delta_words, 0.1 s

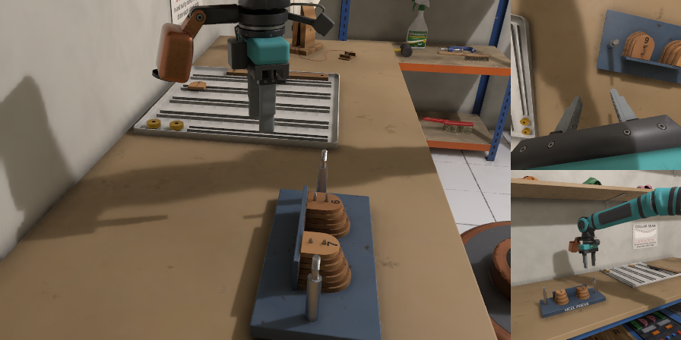R 10 269 651, 1 100 0, 25 0 -97, 52. Camera 1213, 0 48 87, 100 -1 0

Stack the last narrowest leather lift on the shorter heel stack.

R left 27 away 87 ccw 12
